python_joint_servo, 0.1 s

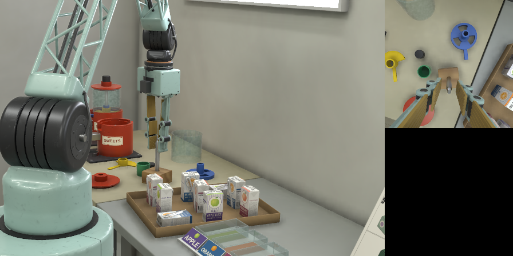R joints -12 37 107 0 36 -145, 755 151 133, 0 0 -100, -38 -92 0, 39. Torso joints 157. Base. Camera -869 -736 625, 88 41 -23, 43 -90 3
arm.servo_j([-0.207, 0.649, 1.865, -0.007, 0.628, -2.539])
arm.gripper.move(0.039)
torso.move(0.157)
base.move(0.000, 0.000, 0.000)

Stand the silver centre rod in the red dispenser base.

arm.servo_j([-0.207, 0.653, 1.872, -0.007, 0.613, -2.539])
